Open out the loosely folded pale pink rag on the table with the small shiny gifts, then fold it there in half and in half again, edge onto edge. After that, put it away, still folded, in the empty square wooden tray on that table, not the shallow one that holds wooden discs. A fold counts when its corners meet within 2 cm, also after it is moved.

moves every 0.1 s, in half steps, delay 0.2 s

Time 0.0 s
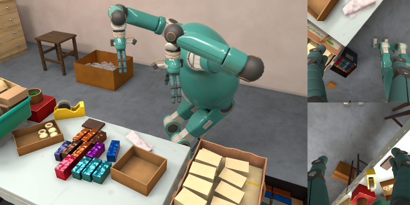C532 R458639560499600500521500402126t500425646i512574647m488574647e451592634 L518633484499600500478500598126t500575645i512426647m488426647e585598462

hold
R500494500e497506497 L500494500e494508495
R500480500e495510493 L502482501e485514487
R500464500499500502500e496504492 L502468501e482508485
R500452500e501494490 L500454500499500502500e476500485
R502452501e503488490 L500452500e479492488
R502460501502500501500e506482492 L500460500e488482493
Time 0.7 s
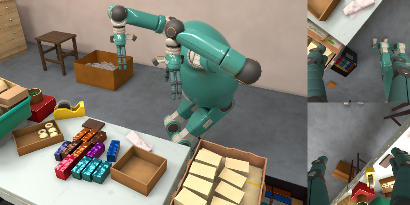C532 R458632560499600499521499402126t500425646i512574647m488574647e451592632 L518626485499600500478500598126t500575645i512426647m488426647e581600459

R501466498e507478495 L502466501500500500500e495476496
R501464498e508476496 L502464501e495474496
R500462500e510472498 L500462500e497470497
R500466500e510474501 L500466500e500470497
R502464501e511474499 L500464500e501466498
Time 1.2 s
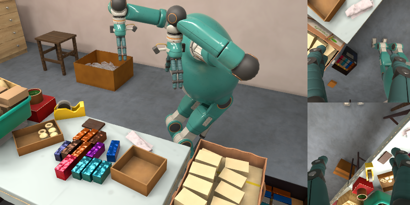C532 R458621560498600500521500402126t500425646i512574647m488574647e453586631 L518615485498600500478500598126t500575645i512426647m488426647e579593458

R500466500e514474499 L500466500e503466500
R500472500e515480497 L500470500e501468498
R498480499e518484500 L498476499501500498500e506464499
R496496499500500497500e513502497 L496492499
R497508500e504514498 Le498494499
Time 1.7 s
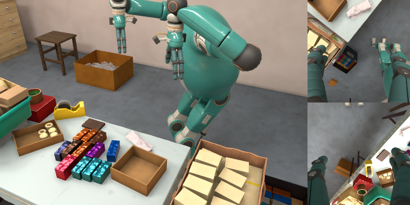C532 R458612560498600500521500402126t500425646i512574647m488574647e457579630 L518606485499600500478500598126t500575645i512426647m488426647e579584458

L500506500500500497500
L498498499500500500500
hold
hold
hold
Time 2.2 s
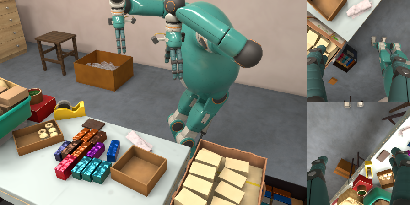C532 R458614560499600500521500402126t500425646i512574647m488574647e458581630 L518607484500600500478500598126t500575645i512426647m488426647e579583458

L500498500
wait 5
L497502500500502500500
L494504501
L492508501502504501500
L487512500503508500500e493510496
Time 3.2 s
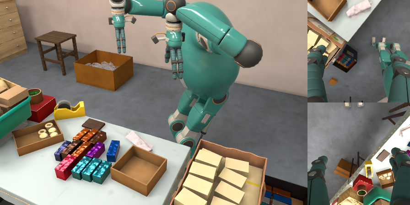C532 R458613560499600500521500402126t500425646i512574647m488574647e458581630 L517607485500600500479500598126t500575645i512426647m488426647e578582458

L484516500504510501500
L482518500504510501500
L479522501504510501500e491504498
L476526501503512503500e487510497
L473528501503516503500e484510497
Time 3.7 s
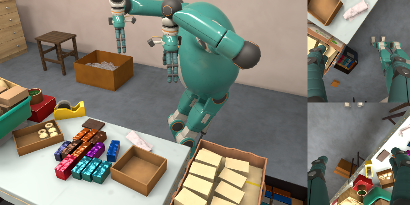C532 R458613560499600500521500402126t500425646i512574647m488574647e458581630 L513611485500600504486496599126t500575645i512426647m488426647e576584457

L472532503504518501500e484508497
L470534501504518501500e480512496
L469536500503518503500e483512496
L467540502503520503500e481506497
L467542502503522503500e481506497
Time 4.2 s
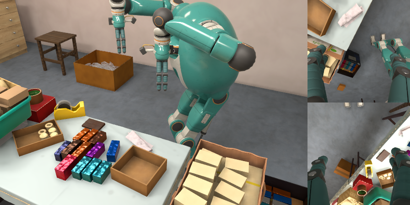C532 R458613560499600500521500402126t500425646i512574647m488574647e458581630 L505620485499600507502493600126t500575645i512426647m488426647e572586457

L466542500503522503500e480510496
L469544500502522504500e481508497
L470546501500524503500
L472548500500524503500e478504498
L471548497500524503500e481504497
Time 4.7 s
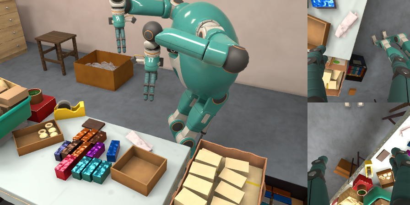C532 R458613560499600500521500402126t500425646i512574647m488574647e458581630 L497631486499600510523491597126t500575645i512426647m488426647e566587456

L474548497500524503500e481502497
Re500500500 L475546495497524503500e482500500
Re502500501 L478546495497526503500e483498502
Re502500501 L482546493497526503500e484496500
L485546493496524502500e486496501
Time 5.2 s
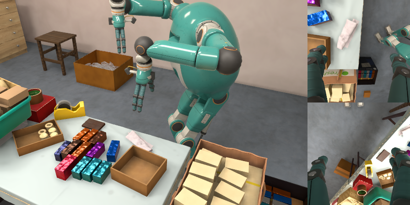C532 R458613560499600500521500402126t500425646i512574647m488574647e458581630 L489644485499600509545492589126t500575645i512426647m488426647e560588456

L486540491496522502500e483494502
L488538490495522503500e489492501
L493540489496522502500e489496501
L493528486496522502500e487490503
L496532489496520499500e489492501
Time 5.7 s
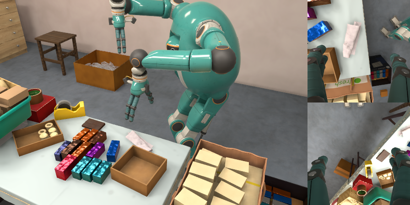C532 R458614560499600500521500402126t500425646i512574647m488574647e458581630 L485656483499600506564496577126t500575645i512426647m488426647e556587456

L496528489494518501500e492492501
L498526490496516502500e494498501
L499522492497514500500e494498501
L501516490497512500500e493492502
L499512492497510500500e493492502
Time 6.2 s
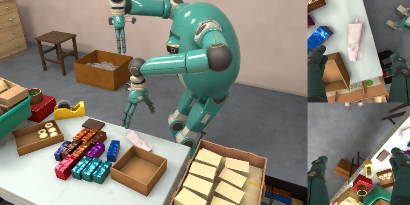C532 R458613560499600500521500402126t500425646i512574647m488574647e457582630 L484664480499600502576499565126t500575645i512426647m488426647e554586457

L499512494497508500500
L501510496497506500500
L501506496
L501502498500502500500
L500500500
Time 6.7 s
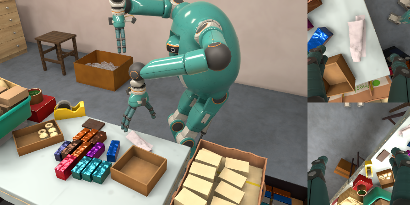C532 R458613560499600500521500402126t500425646i512574647m488574647e458581630 L484667478499600500581501559126t500575645i512426647m488426647e553585457

hold
hold
L500502500t500492500i500509500m500509500
L500506500t500488500i500512500m500512500
L501512498t500489500i500511500m500511500
L501518498t500491500i500511500m500511500
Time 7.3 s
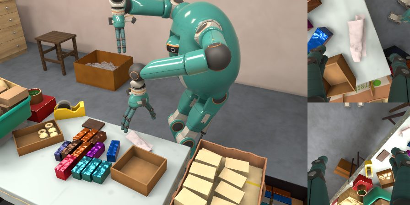C532 R458613560499600500521500402126t500425646i512574647m488574647e458581630 L484667478499600500581501558122t500570646i512432647m488432647e553586457

L503522497498502499500t500493500i500511500m500511500
L504526495t500494500i500511500m500511500
L503528497500502500500t500494500i500511500m500511500
L503530497t500494500i500511500m500511500
L503530497t500493500i500511500m500511500
